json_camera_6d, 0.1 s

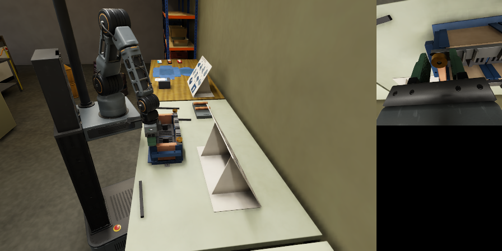R -171 69 944, -2 86 51, -19 -50 84, 40. Base. Camera 682, 2 -86 -51
{"arm": {"position": [-0.171, 0.069, 0.944], "rotation": [-0.983, 0.080, -0.168, -0.185, -0.503, 0.844], "gripper": 0.040}, "base": [0.000, 0.000, 0.000]}

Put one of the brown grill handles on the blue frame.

{"arm": {"position": [-0.171, 0.061, 0.941], "rotation": [-0.983, 0.080, -0.168, -0.185, -0.503, 0.844], "gripper": 0.044}, "base": [0.000, 0.000, 0.000]}
